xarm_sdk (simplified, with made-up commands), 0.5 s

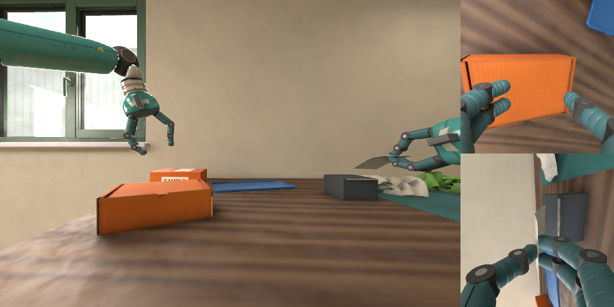R 583 -436 153, 96 -1 -27, -27 0 -96, 0, tips 0 -7 145, 12 7 146, -12 6 146. L 624 213 183, 14 -31 -94, 34 -88 34, 60, tips 0 39 146, 12 -38 146, -12 -38 147. Base. Head 0 0. Camera 182 0 159, 100 0 0, 0 -100 0
right.set_servo_cartesian([583.5, -435.7, 153.5, -105.5, -0.4, -90.7])
right.set_gripper_position(0)
right.move_thumb(0.0, -6.6, 144.7)
right.move_index(11.5, 6.9, 145.9)
right.move_middle(-11.5, 6.1, 146.4)
left.set_servo_cartesian([624.3, 213.3, 182.9, 160.4, -1.0, 21.3])
left.set_gripper_position(405)
left.move_thumb(0.0, 39.0, 145.7)
left.move_index(11.5, -38.1, 146.4)
left.move_middle(-11.5, -38.3, 146.5)
base.move(0.0, 0.0, 0.0)
head.move(0.1, -0.1)

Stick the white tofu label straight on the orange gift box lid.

right.set_servo_cartesian([580.2, -359.8, 151.9, -106.3, -0.4, -87.4])
right.move_thumb(0.0, 1.9, 140.3)
right.move_index(11.5, 0.3, 142.6)
right.move_middle(-11.5, -0.7, 142.8)
left.set_servo_cartesian([622.8, 216.3, 183.0, 160.4, -1.0, 22.1])
left.set_gripper_position(401)
left.move_thumb(0.0, 38.7, 145.6)
left.move_index(11.5, -38.3, 146.4)
left.move_middle(-11.5, -38.0, 146.5)
base.move(-0.1, 0.0, 0.0)
